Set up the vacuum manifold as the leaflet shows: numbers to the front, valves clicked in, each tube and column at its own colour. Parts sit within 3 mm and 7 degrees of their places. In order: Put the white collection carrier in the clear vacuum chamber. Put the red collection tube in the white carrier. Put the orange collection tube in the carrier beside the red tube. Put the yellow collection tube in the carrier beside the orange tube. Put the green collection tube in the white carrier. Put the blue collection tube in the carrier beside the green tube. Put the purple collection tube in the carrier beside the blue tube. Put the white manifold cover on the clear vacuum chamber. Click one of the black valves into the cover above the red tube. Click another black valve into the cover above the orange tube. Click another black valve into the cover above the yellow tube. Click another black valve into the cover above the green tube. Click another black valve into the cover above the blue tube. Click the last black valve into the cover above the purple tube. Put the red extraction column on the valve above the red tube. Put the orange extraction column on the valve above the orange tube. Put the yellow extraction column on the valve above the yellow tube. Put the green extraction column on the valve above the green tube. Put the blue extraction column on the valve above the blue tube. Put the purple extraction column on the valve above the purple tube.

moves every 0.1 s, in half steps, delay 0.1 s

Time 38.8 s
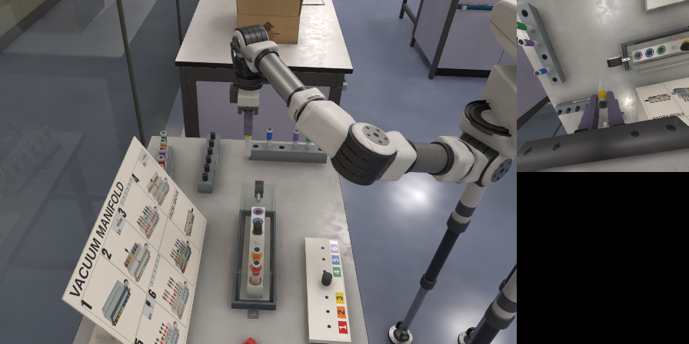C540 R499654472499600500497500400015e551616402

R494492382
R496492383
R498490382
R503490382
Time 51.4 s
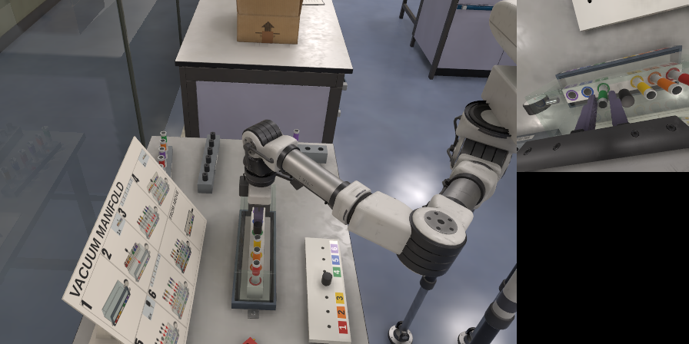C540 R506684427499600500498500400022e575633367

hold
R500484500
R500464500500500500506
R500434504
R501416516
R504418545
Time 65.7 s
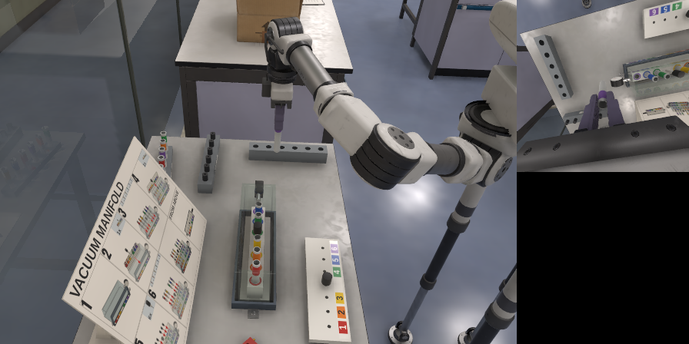C540 R517648471499600500497500400015e558611392

R461506397
R465532407
R470558423
R482586452
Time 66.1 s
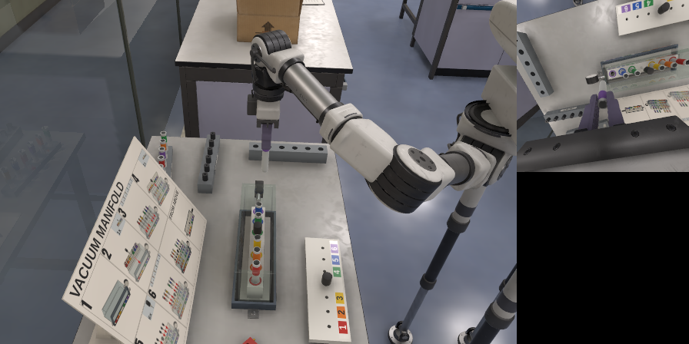C540 R509649450499600500498500400015e565615382

R493596478
R499582497
R500554500
R500526500
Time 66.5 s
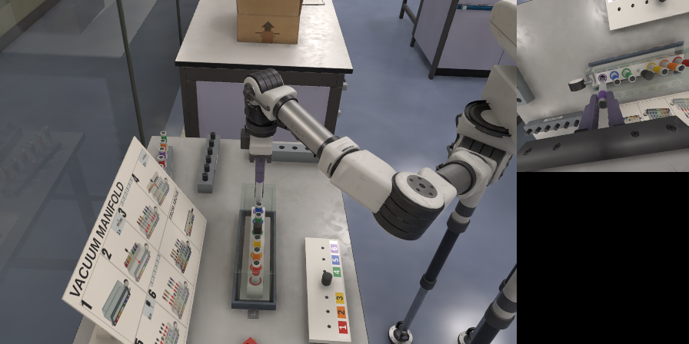C540 R506666444500600499498499400015e566624377

hold
hold
hold
R502514501
R501528503
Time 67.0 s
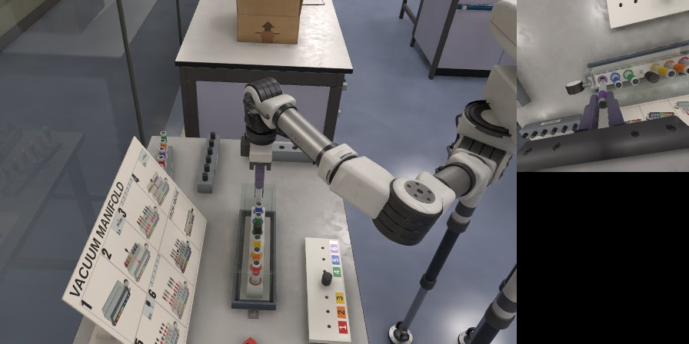C540 R506670444499600499498499400015e566625376

R502536501
R500532500
R500536500
R499544502
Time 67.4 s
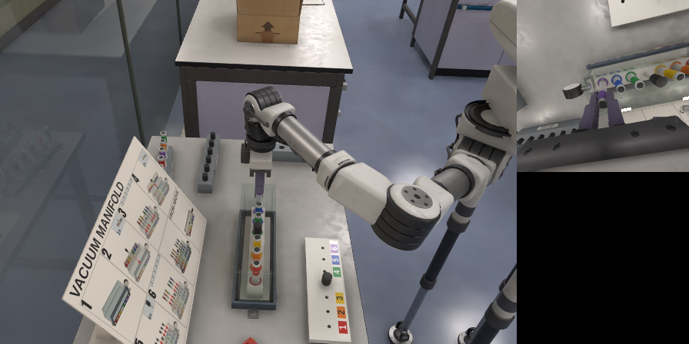C540 R507676444499600499498499400015e566628376

R502542501
R502532501500500500510
R500518500500500500507
hold
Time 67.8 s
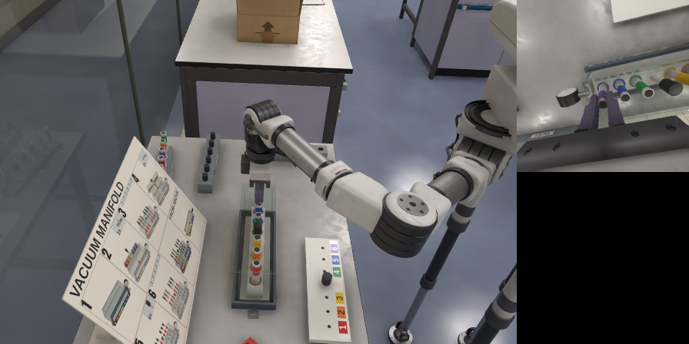C540 R507683444499600499498499400015e566632375

hold
hold
hold
hold
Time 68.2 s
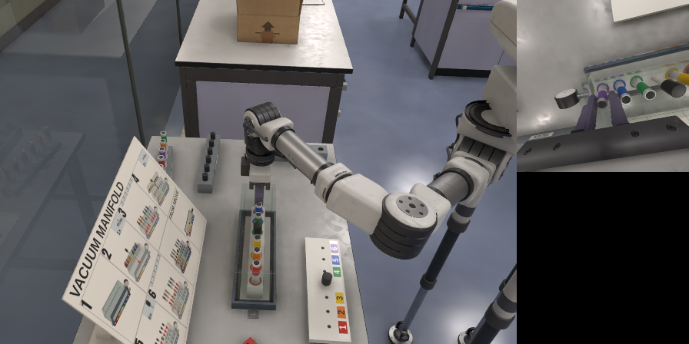C540 R506684444499600499497499400021e566632375

hold
hold
R500486500
R500468500500500500526
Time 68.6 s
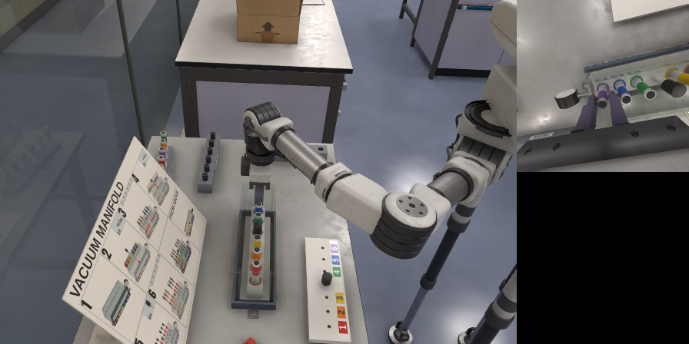C540 R506684444499600499497499400022e566632375

R502438496
R508420489
R526424466
R547446444
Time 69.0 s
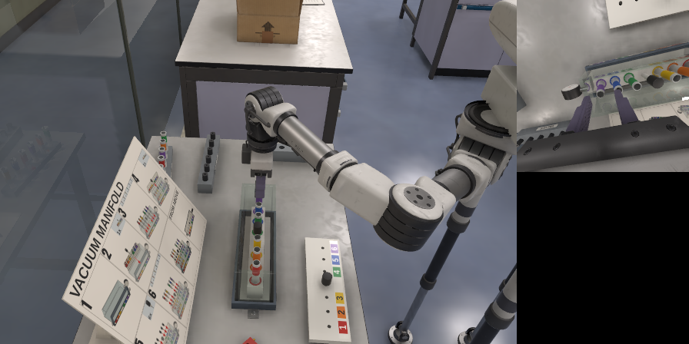C540 R508672443499600499497499400047e567627375

R562486424
R567514420
R567530420500502500500
R566534421
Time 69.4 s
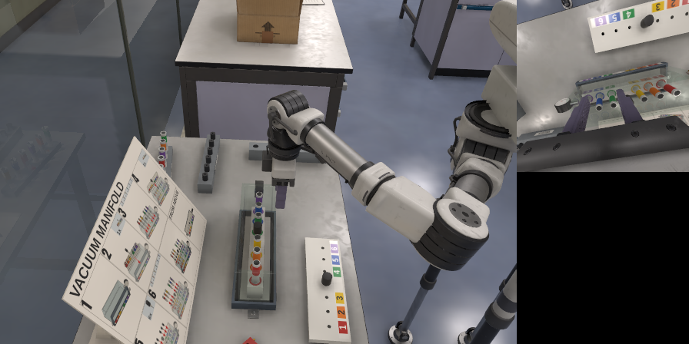C540 R520670428499600499497499400048e580626365

R566538421
R566540421
R565540423501502498500
R562542424
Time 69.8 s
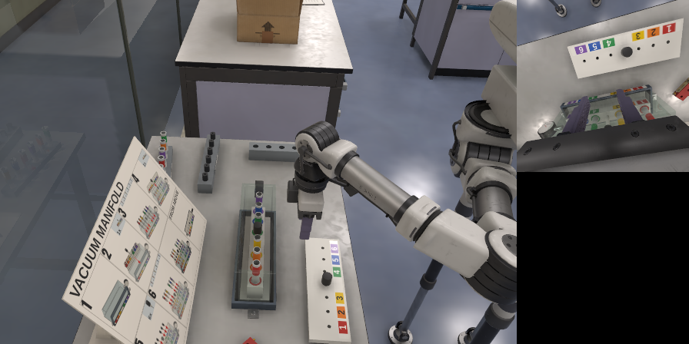C540 R533678412499600499496499400048e599632354

R558546427
R554550436
R536546458
R516538481
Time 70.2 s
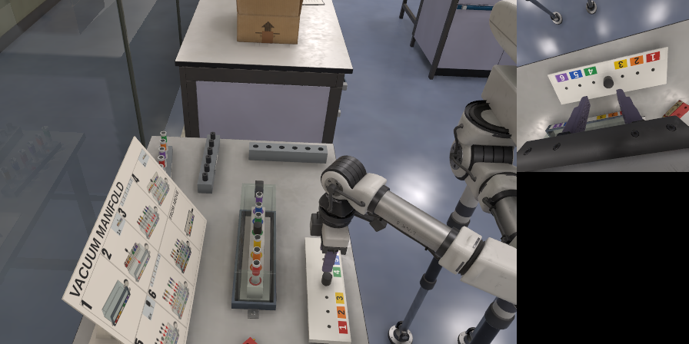C540 R544687398499600500496500400048e618640349

R504520497
R501508498
R501500498499500502500
hold
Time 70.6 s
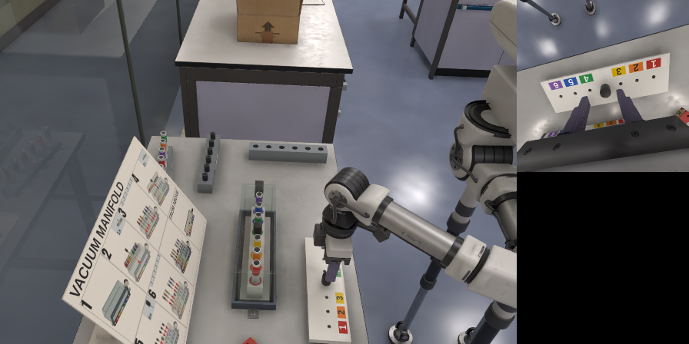C540 R545691397500600500495500400048e622642349

R499500502
R498504499
R497512496
R497524494499500497500
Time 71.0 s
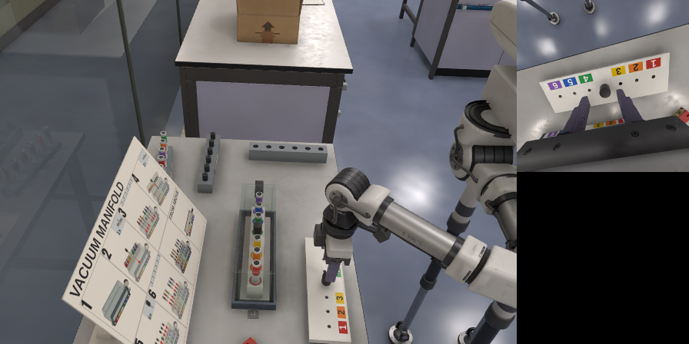C540 R545691397499600499495499400048e622643349

R498534495
R499538497
R502540501
R499532502
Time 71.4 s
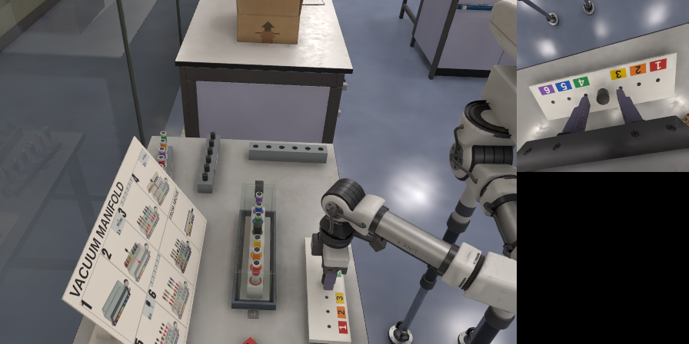C540 R545698396500600499495499400048e622645349

hold
R500504500
hold
R500500500500500500460
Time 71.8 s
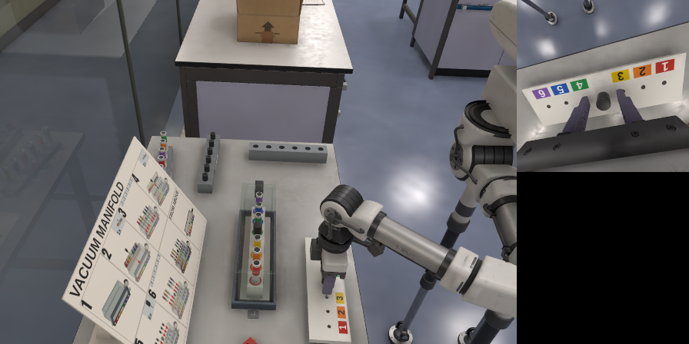C540 R545701396500600499495499400048e622647349

R500500500500500500460
R500500500500500500460
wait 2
R500500500500500500462
hold
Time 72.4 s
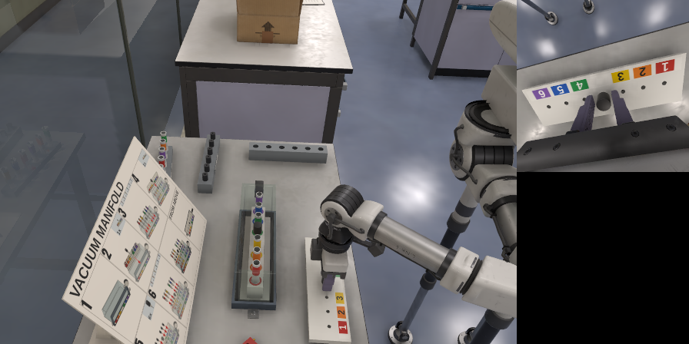C540 R545701396500600499495499400031e622647349

hold
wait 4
R500484500
R500466500
R499434497
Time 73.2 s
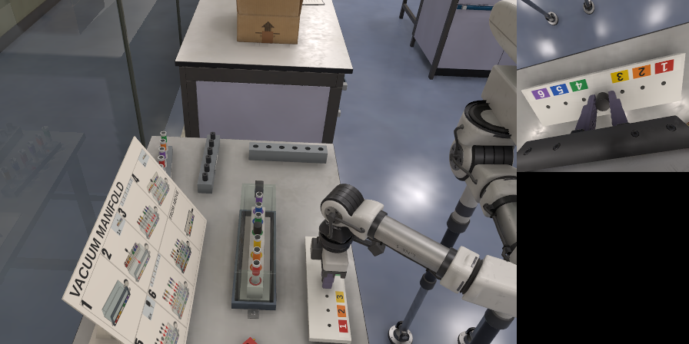C540 R545700396500600499495499400021e622647349

R498408499
R495392502
R487392507
R466404518
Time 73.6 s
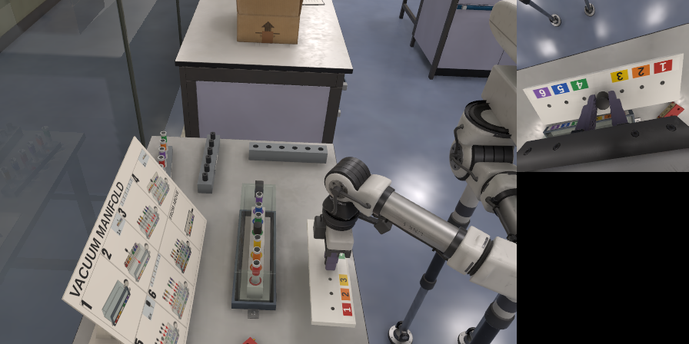C540 R544682396500600499495499400021e621638349

R441418530e438420520
R421442543500498500500e417424529
R412460549e406446534
R404478554e397476537
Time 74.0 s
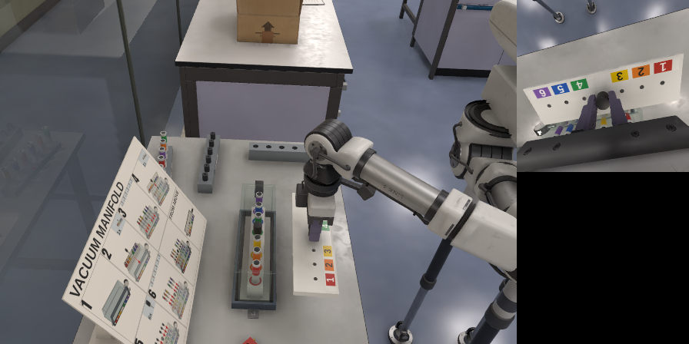C540 R532667403500600499496499400021e609624353

R403486553499498502500e399482542
R404492554e404488547
R411496550e412492549
R434504536
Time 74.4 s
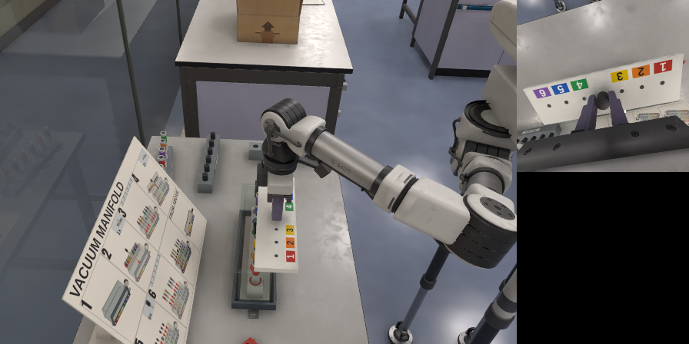C540 R513664414500600499497499400021e589620361

R460512520
R483512507
R495508502
hold
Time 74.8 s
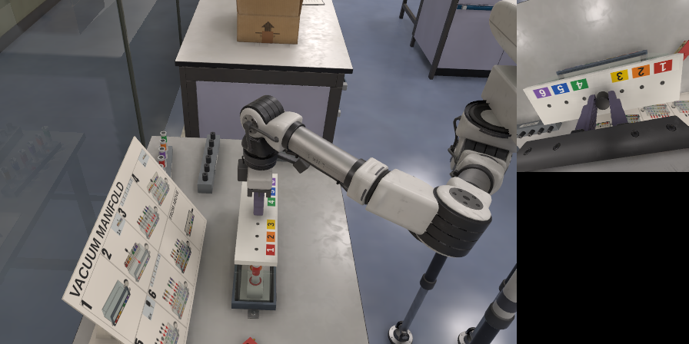C540 R506666418500600499497499400021e580620367

hold
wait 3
R500508500
R501516498500498500500
R501520498
